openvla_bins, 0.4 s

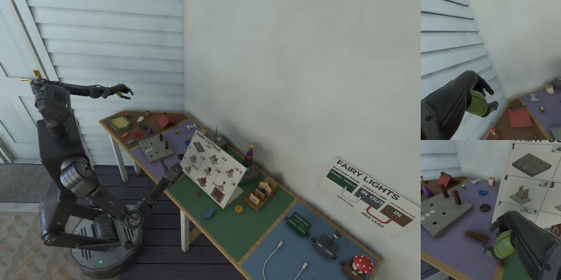R -253 195 1546, -47 30 83, 67 -48 56, 18, tips 15 24 124, 15 70 125, 7 44 74, -10 40 66, -22 39 59. L -545 -301 1641, 59 41 70, -56 83 -2, 8, tips 15 -30 124, 15 -63 126, 6 -44 74, -10 -40 66, -21 -39 60. Base. Camera 2102, 7 -71 -70

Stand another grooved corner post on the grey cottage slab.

127 130 137 128 128 128 50 128 128 128 128 128 128 128 128 128 128 128 128 128 128 128 128 128 128 128 128 128 22 128 128 128 128 128 128 128 128 128 128 128 128 128 128 128 128 128 128
